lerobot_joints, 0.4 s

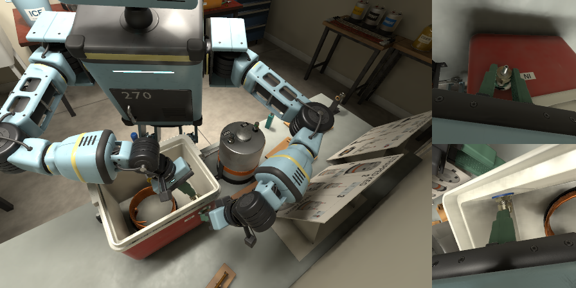R joints 100 11 -94 104 73 -56 72, 390 130 933, 5 52 -85, 42 -79 -45, 0. L joints 94 48 -88 93 114 -74 -118, 453 184 899, -30 -50 -81, 48 -81 33, 25. Torso joints 457. Base. Camera 709 156 1542, -64 8 -76, 6 100 6
{"right_j1.pos": 99.7, "right_j2.pos": 10.9, "right_j3.pos": -93.6, "right_j4.pos": 104.4, "right_j5.pos": 72.6, "right_j6.pos": -56.4, "right_j7.pos": 71.6, "right_grip.pos": 0, "left_j1.pos": 93.5, "left_j2.pos": 48.4, "left_j3.pos": -87.6, "left_j4.pos": 92.5, "left_j5.pos": 114.3, "left_j6.pos": -73.8, "left_j7.pos": -118.2, "left_grip.pos": 23, "t1.pos": 457.0, "forward.pos": 0.0, "left.pos": 0.0, "turn_left.pos": 0.0}

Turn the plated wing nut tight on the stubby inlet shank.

{"right_j1.pos": 92.1, "right_j2.pos": 15.7, "right_j3.pos": -94.6, "right_j4.pos": 102.1, "right_j5.pos": 72.8, "right_j6.pos": -47.1, "right_j7.pos": 64.6, "right_grip.pos": 0, "left_j1.pos": 93.3, "left_j2.pos": 48.4, "left_j3.pos": -87.7, "left_j4.pos": 92.6, "left_j5.pos": 114.4, "left_j6.pos": -73.6, "left_j7.pos": -118.4, "left_grip.pos": 0, "t1.pos": 457.4, "forward.pos": 0.0, "left.pos": -0.1, "turn_left.pos": 0.0}
